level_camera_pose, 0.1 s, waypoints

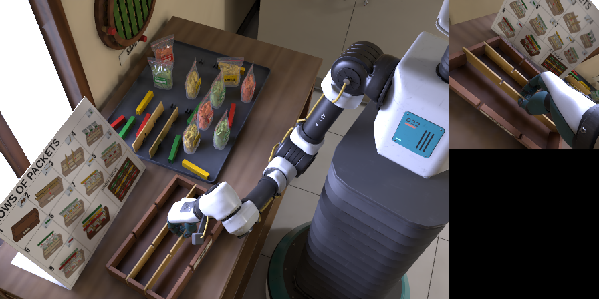R -102 1177 559, 3 100 -7, -93 5 35, 0, tips 16 43 123, 21 58 123, 4 55 120, -10 40 67, -22 39 60. Base. Camera 2044, 0 82 58, 100 0 0
R475794390503600493407505535000t500500500i500500500m500500500r500500500l500500500 B500500500

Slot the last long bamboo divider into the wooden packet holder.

R475797390503600493407505535000t501519491i500493497m500493497r500499500l501500499
